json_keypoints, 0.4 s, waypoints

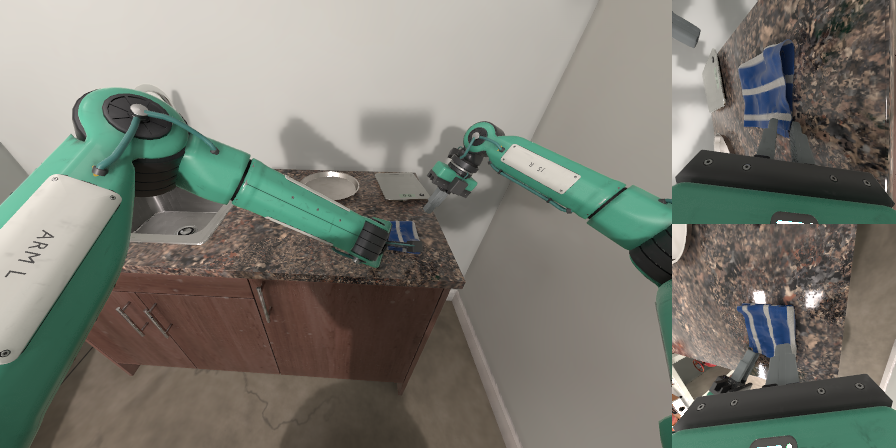R 686 -309 1008, 1 41 -91, -4 -91 -41, 0. L 627 -169 933, 64 -37 -67, -58 34 -74, 18. Camera 142 -8 1382, 79 -5 -61, -7 -100 0
{"right": {"points": [684.8, -358.7, 1117.1, 686.5, -299.9, 1012.0, 685.8, -318.1, 1003.7]}, "left": {"points": [549.6, -124.8, 1013.3, 615.5, -162.7, 918.4, 637.8, -175.7, 946.9]}}

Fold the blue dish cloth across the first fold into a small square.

{"right": {"points": [685.2, -359.0, 1116.7, 686.9, -300.2, 1011.7, 686.2, -318.4, 1003.4]}, "left": {"points": [551.4, -125.1, 1011.6, 619.5, -164.4, 919.7, 637.1, -174.7, 942.2]}}
